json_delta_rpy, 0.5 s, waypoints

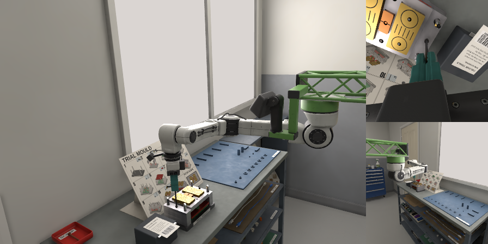R 763 441 171, -1 0 -100, -61 79 0, 4. Base. Camera 116 1240 717, 57 -78 -26, -81 -58 -6

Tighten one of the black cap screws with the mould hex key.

{"arm": {"position": {"x": 0.4, "y": -0.7, "z": -1.4}, "rotation": {"roll": 0.2, "pitch": 0.0, "yaw": -68.2}, "grip": 0.00}}
